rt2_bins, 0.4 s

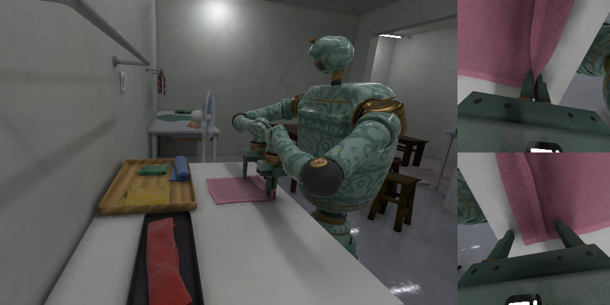R 337 -92 20, 2 2 -100, 100 1 2, 84. L 332 68 19, 1 -1 -100, -100 -1 -1, 7. Base. Camera 686 835 386, -23 -94 -26, -97 22 6

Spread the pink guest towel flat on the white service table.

0 130 128 129 128 128 128 47 128 128 128 128 128 128 239 128 128 128
